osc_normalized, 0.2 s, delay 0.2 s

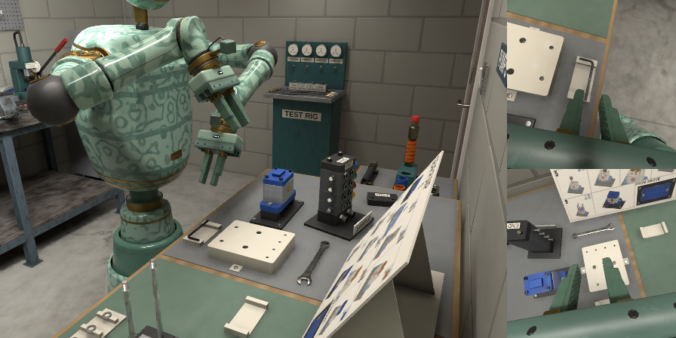R 518 -261 294, 58 0 -81, -1 -100 -1, 31. L 400 -206 123, 0 -58 -81, -100 -1 1, 22. Base. Camera 908 -1000 506, -41 84 -35, 90 43 0

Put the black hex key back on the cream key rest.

[0.000, 0.000, 0.000, 0.000, 0.000, 0.000, 0.45, 0.000, 0.003, 0.001, 0.000, 0.000, 0.000, 0.61, 0.000, 0.000, 0.000]
